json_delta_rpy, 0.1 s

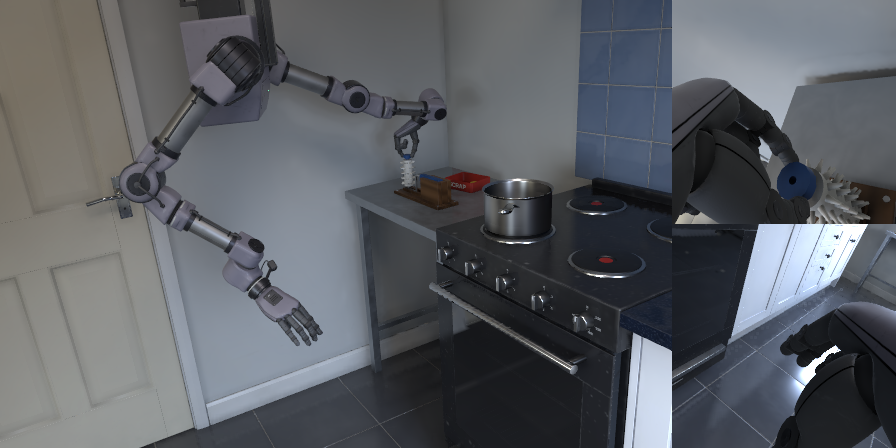R 117 -285 757, 31 9 -95, 66 -74 15, 96, tips 15 -12 123, 26 105 124, 5 106 125, -16 106 122, -40 102 103. L 519 503 1003, 0 0 -100, 92 -39 0, 12, tips 15 -26 124, 22 -64 125, 5 -43 72, -11 -40 63, -27 -37 58. Camera 246 -1554 1476, -1 94 -33, 99 -3 -10

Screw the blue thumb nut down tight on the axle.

{"left": {"position": {"x": -1.3, "y": 0.0, "z": 0.1}, "rotation": {"roll": 0.0, "pitch": 0.0, "yaw": -4.8}, "grip": 0.00, "index": {"index_x": 0.0, "index_y": 1.3, "index_z": -0.1}, "middle": {"middle_x": 0.0, "middle_y": 0.0, "middle_z": -1.2}, "ring": {"ring_x": -0.1, "ring_y": -0.1, "ring_z": -2.3}}}
